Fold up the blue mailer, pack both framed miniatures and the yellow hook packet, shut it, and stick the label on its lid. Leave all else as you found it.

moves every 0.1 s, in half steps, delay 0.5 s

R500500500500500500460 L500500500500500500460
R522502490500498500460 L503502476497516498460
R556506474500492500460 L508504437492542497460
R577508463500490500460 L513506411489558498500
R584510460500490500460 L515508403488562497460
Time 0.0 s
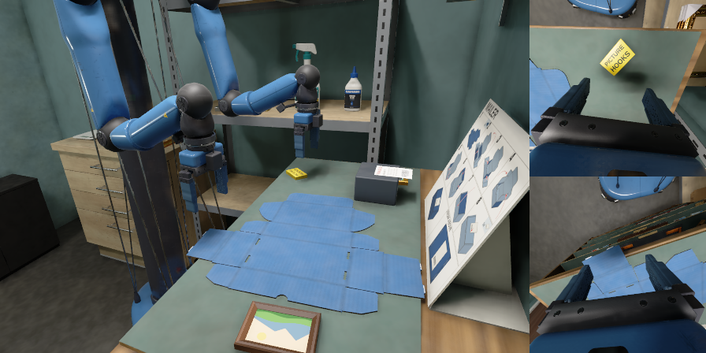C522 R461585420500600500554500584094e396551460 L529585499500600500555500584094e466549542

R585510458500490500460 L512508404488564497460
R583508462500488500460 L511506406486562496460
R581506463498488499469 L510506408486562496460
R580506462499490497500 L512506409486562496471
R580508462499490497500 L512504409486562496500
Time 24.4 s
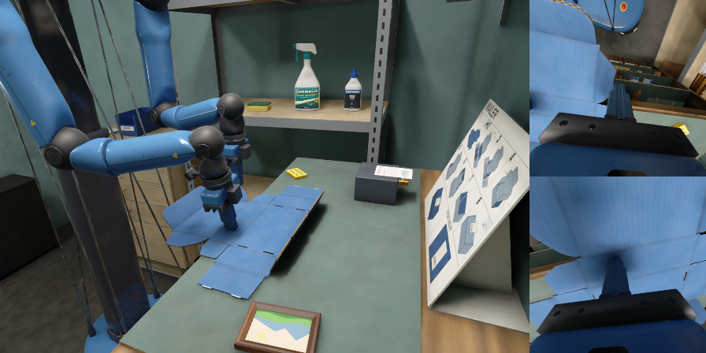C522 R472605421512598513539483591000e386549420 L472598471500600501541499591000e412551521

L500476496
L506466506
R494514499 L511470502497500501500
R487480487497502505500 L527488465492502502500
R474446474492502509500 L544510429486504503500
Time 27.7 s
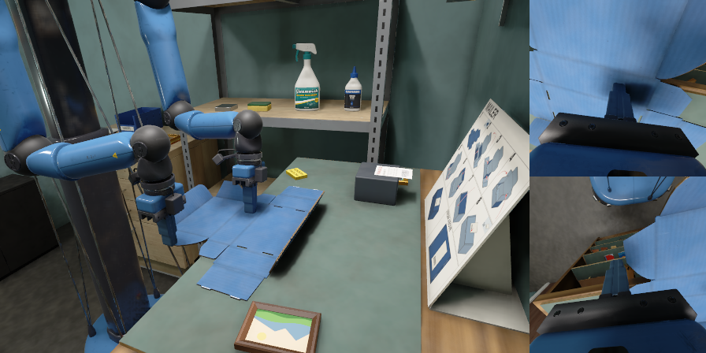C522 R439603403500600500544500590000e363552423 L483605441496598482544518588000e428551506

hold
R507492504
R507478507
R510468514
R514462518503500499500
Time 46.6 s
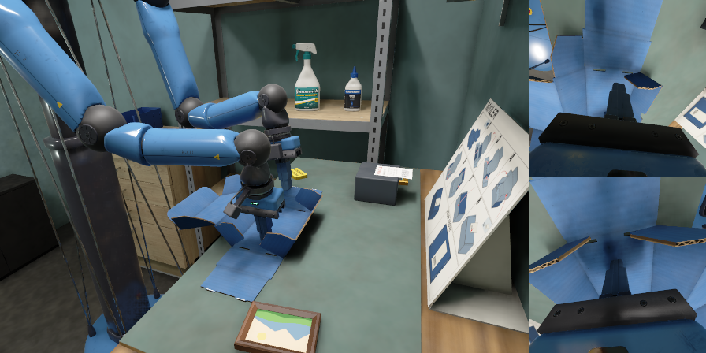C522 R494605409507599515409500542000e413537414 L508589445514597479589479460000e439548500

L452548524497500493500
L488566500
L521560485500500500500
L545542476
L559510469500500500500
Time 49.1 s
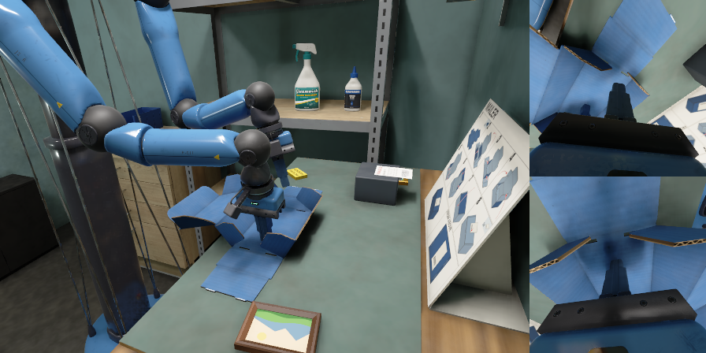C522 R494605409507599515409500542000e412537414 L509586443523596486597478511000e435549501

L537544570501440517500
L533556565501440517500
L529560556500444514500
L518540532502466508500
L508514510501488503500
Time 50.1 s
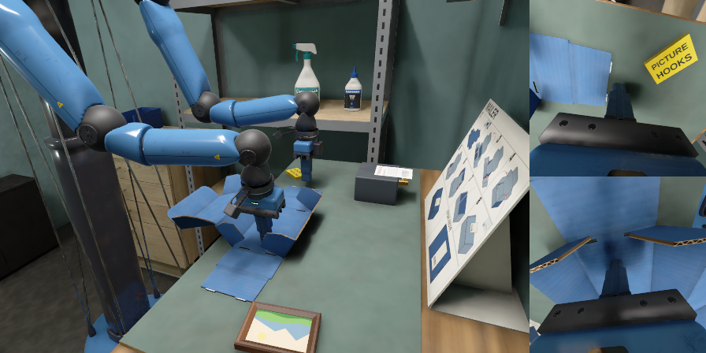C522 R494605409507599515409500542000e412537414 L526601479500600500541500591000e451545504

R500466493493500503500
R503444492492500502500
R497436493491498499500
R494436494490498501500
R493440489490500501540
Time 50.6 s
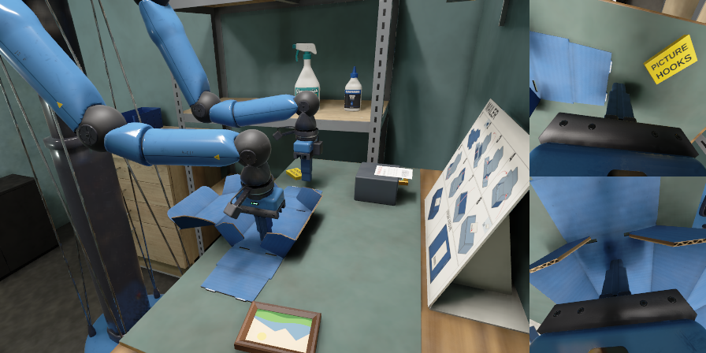C522 R494605409507599515409500542000e412537414 L526601479500600500541500591000e451545504

R484458476492500502540
R472478462491500504540
R467492451489500503540
R466500453492500502540
R477500472494500501540
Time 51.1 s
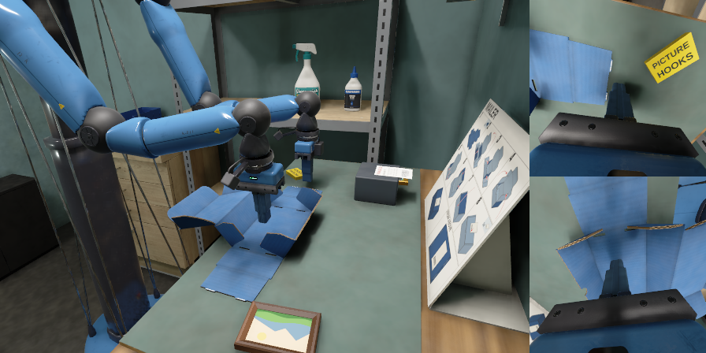C522 R494590406506600507409503541000e412538415 L526601479500600500541500591000e451545504

R491500492497500501540
R499500502500500500537
hold
hold
R501504498
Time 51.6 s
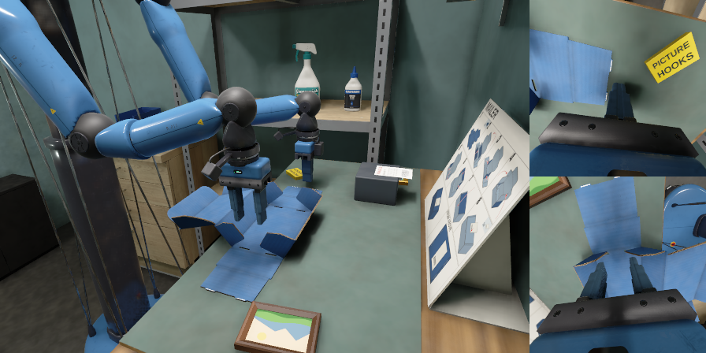C522 R486585396504600498409505541050e407540413 L526601479500600500541500591000e451545504

R498516499
R498526499
R500520500
hold
R504508498
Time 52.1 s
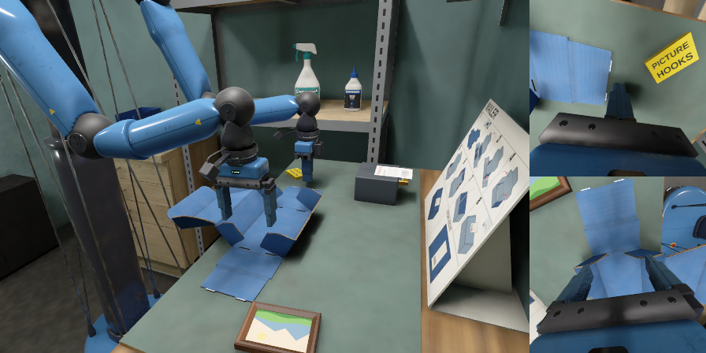C522 R486585396504600498409505541094e406541413 L526601479500600500541500591000e451545504

R509508496501500503500
R513510494
R513508494502500501500
R507512497501500503500
R502516501501500503460
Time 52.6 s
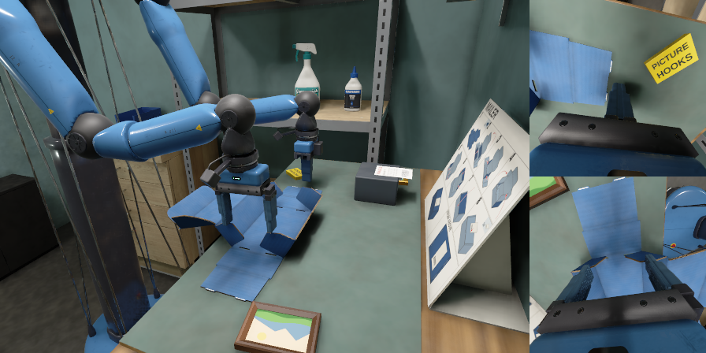C522 R486588395504600498409504540094e406540413 L526601479500600500541500591000e451545504

R500518504502500501460
R499522506502500501460
R499524506
R499526506502500501460
R500526507502500501472
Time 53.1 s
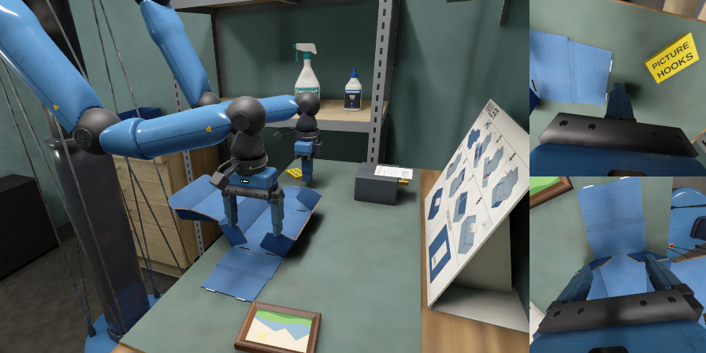C522 R489589394500600499409501541094e411538412 L526601479500600500541500591000e451545504

R500526507
hold
hold
R503518502
hold
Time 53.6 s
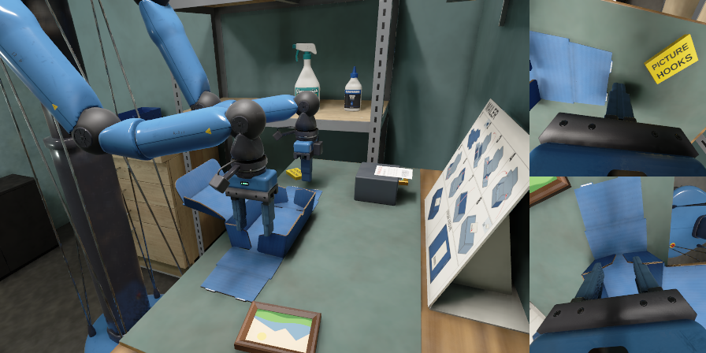C522 R489591394502600499409502541053e411538412 L526601479500600500541500591000e451545504

hold
R503518502501498503508
R506516501
R507516500
hold
R506516499
hold
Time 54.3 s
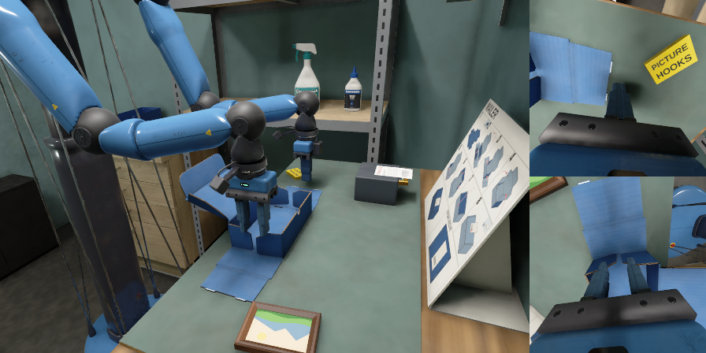C522 R489592395501600499409501541034e411538412 L526601479500600500541500591000e451545504

hold
hold
hold
L505518496
L505532496
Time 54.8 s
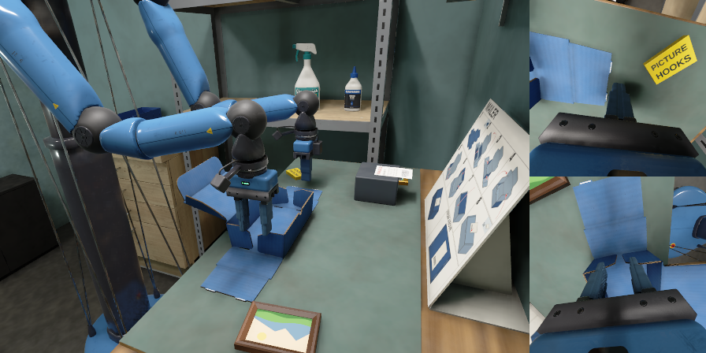C522 R489591395501600499409502541042e411537412 L526601479500600500541500591000e451545504

L505530496
L505520496
L502510489
L500506486
L498504485
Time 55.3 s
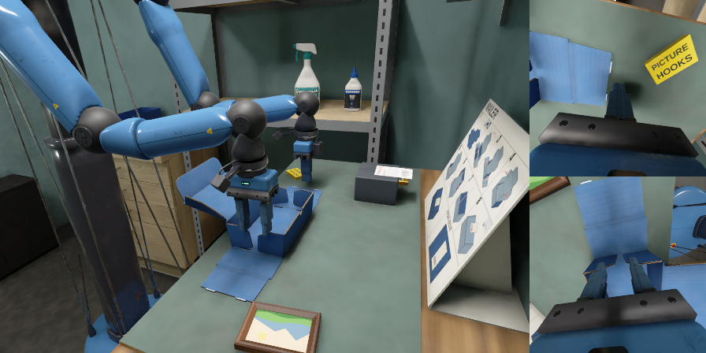C522 R489591395502600499409502541042e411537412 L526602479500600500541500591000e451545504

L498500485
L499490490
L500478488
L498466480496500502500
L495460474492500505500
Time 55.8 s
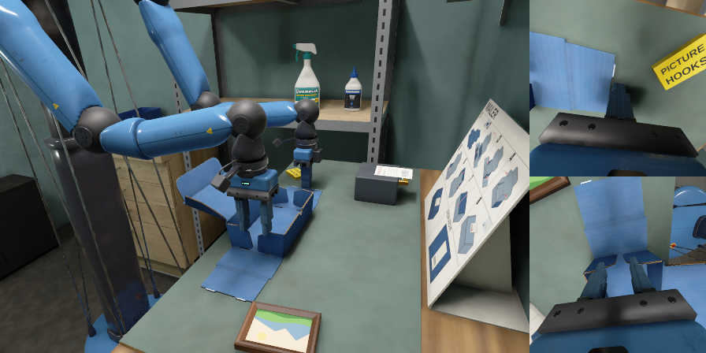C522 R489591395502600499409502541042e411538412 L525606477500600500541500591000e451545504

L489462458478500510500
L483474447464500516500
L483510445470500514500
L486540454485500509540
L500538486500500500540
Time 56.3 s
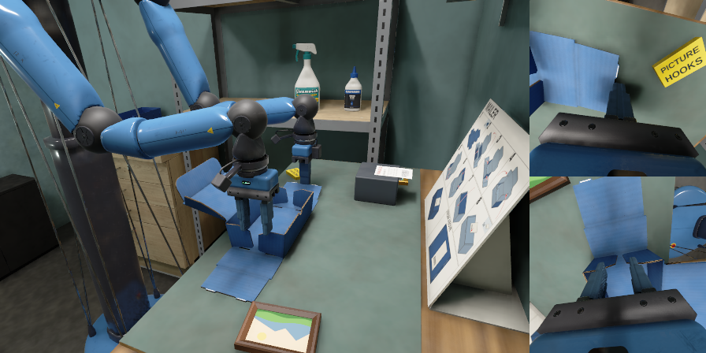C522 R489591396501600498409502541042e411537412 L524601476500600500540500591000e450545503

L514526518513500494540
R502520497 L519530533519500493540
L519532533519500493540
L513532520521500492540
L507534504521500492540
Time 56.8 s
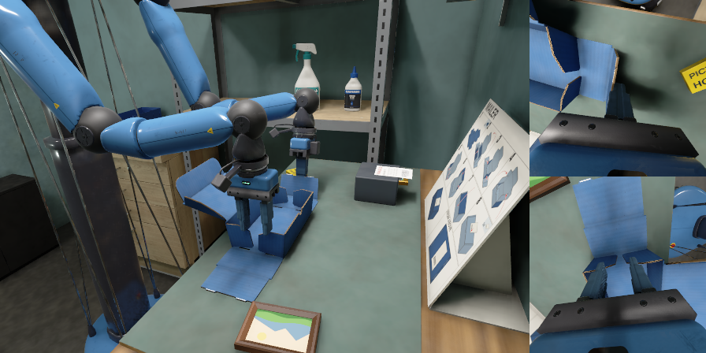C522 R489591396501600499409502541042e411537412 L520598465491597480539522589000e451545503

L501532491513500494540
L496532483506500499533
hold
hold
L492542479
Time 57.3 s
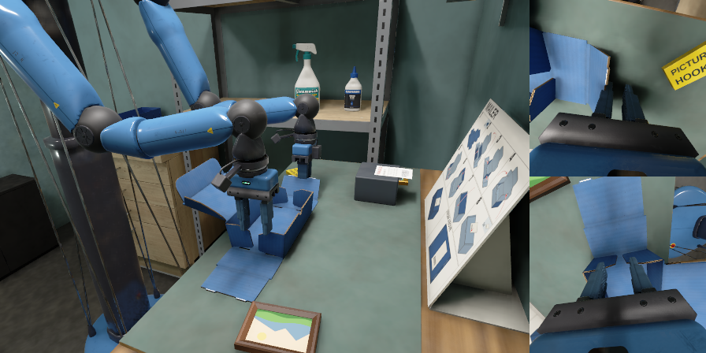C522 R489591396501600498409502541042e412537412 L524602474498600494540506591027e451545503

L491542476513498498500
L493532481
L496518488
L494502482512502500500
L495484474509510501500
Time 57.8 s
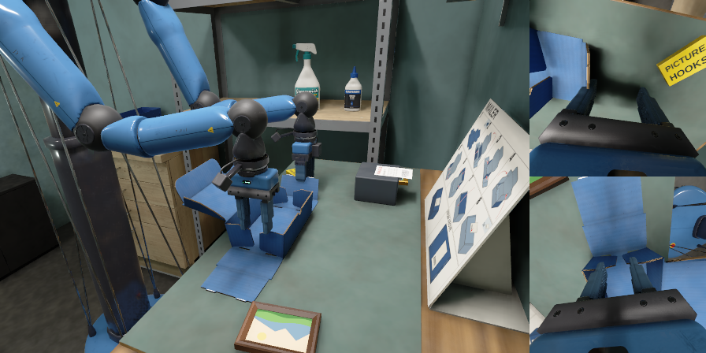C522 R489591396501600499409502541042e412537412 L524601474499600495541505591072e451545503

L499468464504530500500
R498520496503500502500 L503458457500550504500
L501462456495564509500
L490472456490576513500
L477480453489580517500
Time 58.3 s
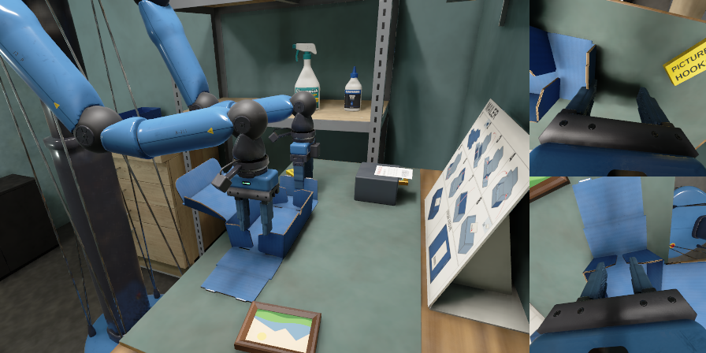C522 R490591395501600499409502541042e412537412 L523600471501600498541502591072e449545502

L473484445488568519500
L468494442491550515500
L468506442495534509500
L468512445499522502500
L474516451501516494500
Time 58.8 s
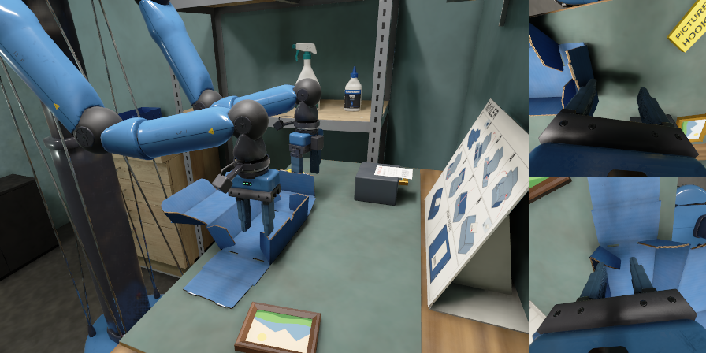C522 R490591395502600499409502541042e412537412 L523590461497600497573504568074e454543497

L482518465509510475500
L487526483515508457500
L493532503517516447500
L501538517518528445500
L502542520518534452500
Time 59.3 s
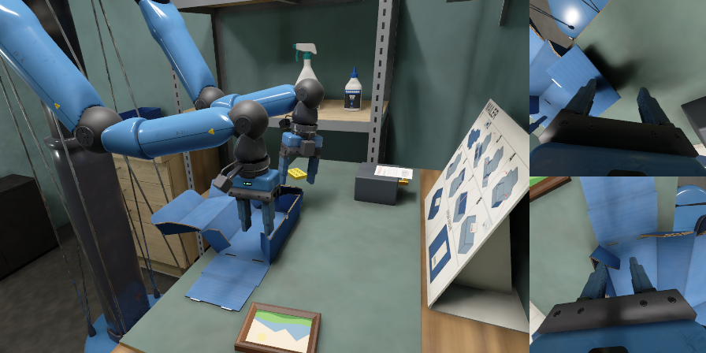C522 R490591395502600499409502541042e412537412 L514589446485599495594516532073e456540491

R504518498501500506492 L500548519518538464500
L497560520515540479500
R507520497 L495570520514538492500
L493578526514538500500
R507504500502500501500 L510506499501494503500
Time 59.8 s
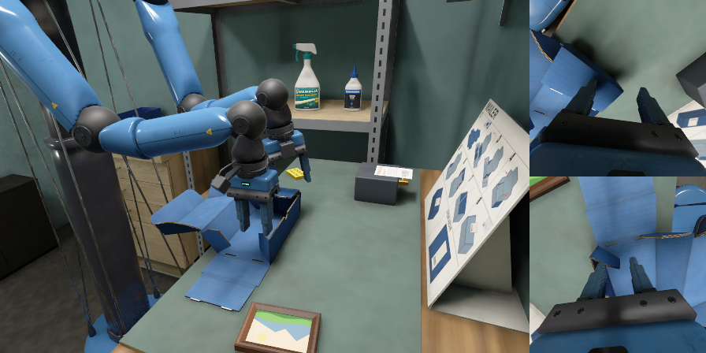C522 R489591395502600499409502540042e412537412 L512586439523597498596478518072e443545493

hold
L510508499505492496496
hold
L502510504505500496500
R499498502501498503540
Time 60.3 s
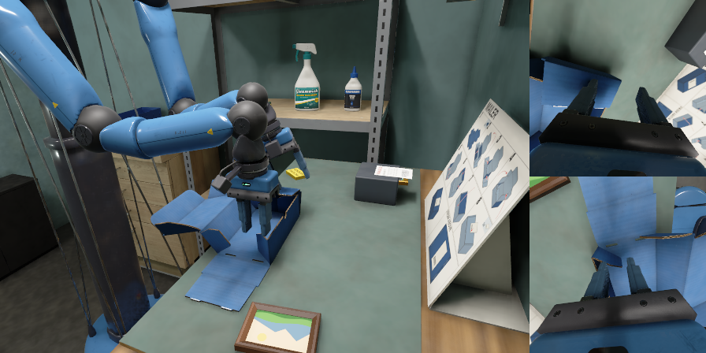C522 R489591395501600499409502540034e412537412 L513584438539591487591459489068e435549500

R500480500501498503540
R494470494502498501540
R480476483502496501540
R465486476502496501538
R460492473503496502500
